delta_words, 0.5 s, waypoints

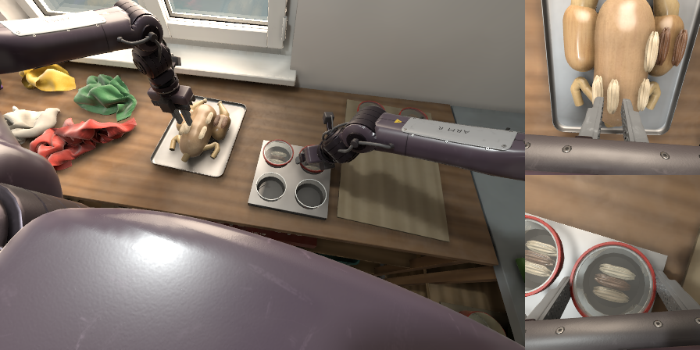R 167 614 385, -8 91 40, 98 0 18, 99. L -246 545 481, 5 100 -1, 97 -5 -23, 22. Base. Camera 664, 0 88 47, 100 0 0

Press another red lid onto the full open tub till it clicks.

R down 14 near 1 tipaway 0 close 9 L right 0 B500500500
